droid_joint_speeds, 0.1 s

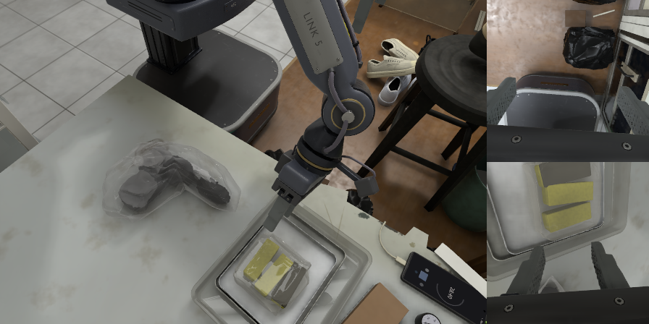R joints 8 60 -18 69 -46 50 21, 558 -466 119, -6 -51 -86, -9 -85 52, 50. L joints -36 52 -7 78 -14 62 39, 493 -45 264, 0 0 -100, 0 -100 0, 110. Torso joints 283. Camera 620 -685 640, -29 44 -85, 82 57 2

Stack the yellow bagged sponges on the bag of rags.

[0.12, 0.30, 0.07, -0.49, 0.07, 0.13, -0.14, 0.55, 0.00, 0.00, 0.00, 0.00, 0.00, 0.00, 0.00, 0.00, 0.000]
